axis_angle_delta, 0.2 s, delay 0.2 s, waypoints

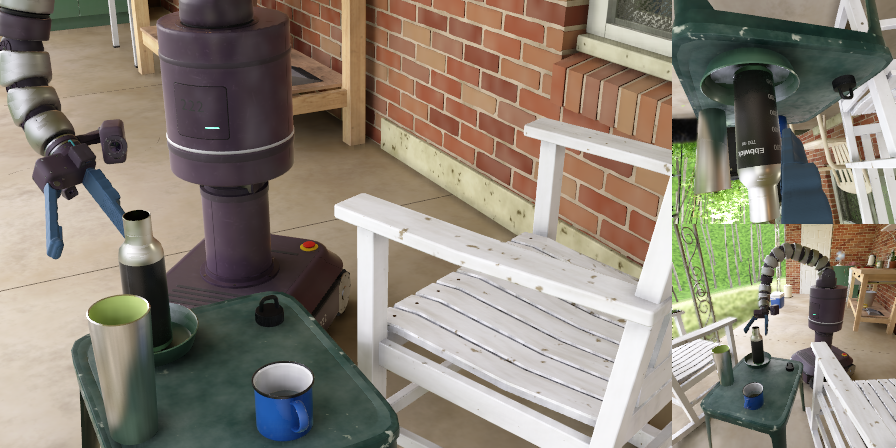R 600 90 587, 33 77 -54, -92 39 -1, 116. Camera 1765 875 1233, -85 -30 -42, -33 95 -1

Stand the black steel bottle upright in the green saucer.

position: -1.8 -3.9 2.3; rotation: -0.84 0.52 0.17 4.1
